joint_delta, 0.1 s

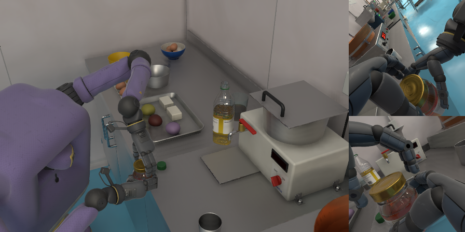R joints 61 24 -63 111 -140 37 -86, 502 87 78, -17 92 -36, 98 19 1, 63, tips 16 -2 106, 26 76 107, 7 76 107. L joints 129 39 -105 119 81 -57 53, 503 92 135, 0 0 -100, -84 54 0, 79, tips 17 7 105, 26 -88 106, 7 -88 106. Torso joints 236. Camera 1016 -771 978, -35 76 -55, 92 39 -4

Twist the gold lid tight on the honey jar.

R499501499499501498499485t503531499i500477495m500487499 L485471525517435391694488t499493500i500505500m500505500 T501
